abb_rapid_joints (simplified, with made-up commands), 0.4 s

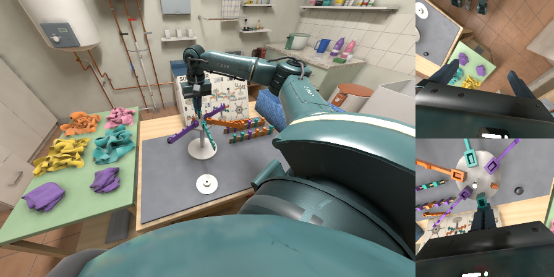R joints 92 58 -87 83 -90 95 -131, 511 -373 211, 0 0 -100, 40 92 0, 4. L joints -26 141 60 87 -44 107 -137, 387 228 506, 0 0 -100, 0 100 0, 110. Torso joints 442. Base. Head -42 44. Camera 90 -55 544, 54 -48 -69, -67 -74 0
T_ROB_R: MoveAbsJ [91.7,58.0,-86.8,83.0,-89.9,94.6,-131.2], v10, fine, tool0;
T_ROB_R: g_MoveTo 3.7;
T_ROB_L: MoveAbsJ [-25.9,141.5,59.8,87.2,-43.7,107.4,-137.5], v10, fine, tool0;
T_ROB_L: g_MoveTo 110.0;
Set_torso [442.3];
Set_base [0.0,0.0,0.0];
Set_head [-41.9,44.0];

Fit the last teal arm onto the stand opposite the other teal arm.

T_ROB_R: MoveAbsJ [89.9,58.5,-87.1,83.5,-90.5,92.3,-131.3], v50, fine, tool0;
T_ROB_R: g_MoveTo 0.0;
T_ROB_L: MoveAbsJ [-25.9,141.5,59.8,87.1,-43.7,107.4,-137.5], v10, fine, tool0;
Set_base [-0.1,0.0,0.0];
Set_head [-41.8,43.9];
